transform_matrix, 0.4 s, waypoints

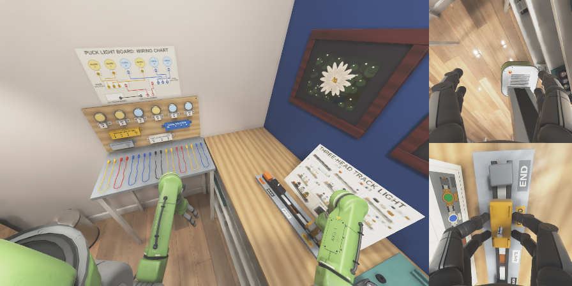R 463 -376 64, 5 -7 -100, -56 83 -8, 36, tips 19 -25 146, 18 27 146, -18 27 146, -18 -26 146. L 390 243 78, 0 0 -100, 0 -100 0, 126, tips 18 74 147, 18 -74 147, -18 -74 147, -18 74 147. Base. Camera 117 18 767, 77 17 -62, 22 -98 0
right matrix: -0.829 -0.558 0.048 0.463 -0.560 0.826 -0.070 -0.376 0.000 -0.085 -0.996 0.064; gripper: 0.036; thumb: 0.019 -0.025 0.146; index: 0.018 0.027 0.146; middle: -0.018 0.027 0.146; ring: -0.018 -0.026 0.146
left matrix: 1.000 -0.004 0.001 0.390 -0.004 -1.000 0.003 0.243 0.001 -0.003 -1.000 0.078; gripper: 0.126; thumb: 0.018 0.074 0.147; index: 0.018 -0.074 0.147; middle: -0.018 -0.074 0.147; ring: -0.018 0.074 0.147
base: 0.000 0.000 0.000

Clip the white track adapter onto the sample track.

right matrix: -0.829 -0.557 0.049 0.463 -0.559 0.826 -0.071 -0.376 -0.001 -0.086 -0.996 0.121; gripper: 0.041; thumb: 0.019 -0.028 0.146; index: 0.018 0.029 0.146; middle: -0.018 0.029 0.146; ring: -0.018 -0.028 0.146
left matrix: 1.000 -0.004 0.000 0.390 -0.004 -1.000 0.003 0.243 0.000 -0.003 -1.000 0.078
